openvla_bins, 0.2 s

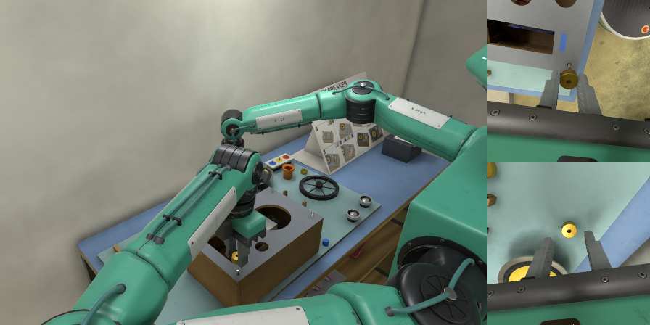R -33 66 1166, -1 86 51, -99 -6 9, 43. L -13 187 727, 0 86 52, 69 37 -62, 23. Base. Camera 716, 0 -86 -51

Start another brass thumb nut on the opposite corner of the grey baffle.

128 128 128 128 128 128 99 128 133 130 128 128 128 0 128 128 128
